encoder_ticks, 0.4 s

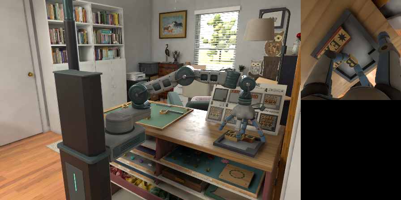R joints 5 66 59 43 0 78 114, 394 -517 59, 0 1 -100, -100 8 0, 30, tips 0 -24 157, 105 0 152, 0 25 157, -105 0 152. Torso joints 592. Base. Camera -655 -725 500, 78 57 -26, 59 -81 -1
2109,2800,2720,2542,2044,2934,3340,30,0,-24,157,105,0,152,0,25,157,-105,0,152,592,0,0,2048

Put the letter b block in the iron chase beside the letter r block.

2101,2809,2726,2548,2037,2918,3346,15,0,-19,155,105,0,152,0,19,155,-105,0,152,592,0,0,2048
